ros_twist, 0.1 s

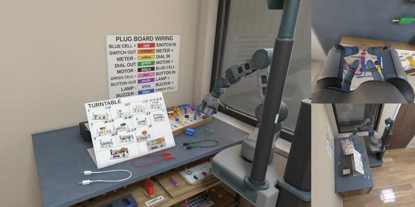R 544 -115 67, 43 13 -90, 40 86 31, 39, tips 0 -30 158, 29 0 158, 0 29 157, -29 0 157. Base. Camera -468 866 610, 81 -49 -33, -51 -86 2

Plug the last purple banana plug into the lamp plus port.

twist: {linear: {x: 0.031, y: 0.011, z: 0.009}, angular: {x: -0.03, y: 0.66, z: -0.43}}
gripper: {position: 0.040}
thumb: {thumb_x: 0.000, thumb_y: 0.000, thumb_z: 0.000}
index: {index_x: 0.000, index_y: 0.000, index_z: 0.000}
middle: {middle_x: 0.000, middle_y: 0.000, middle_z: 0.000}
ring: {ring_x: 0.000, ring_y: 0.000, ring_z: 0.000}
cmd_vel: {linear: {x: 0.000, y: 0.000}, angular: {z: 0.00}}
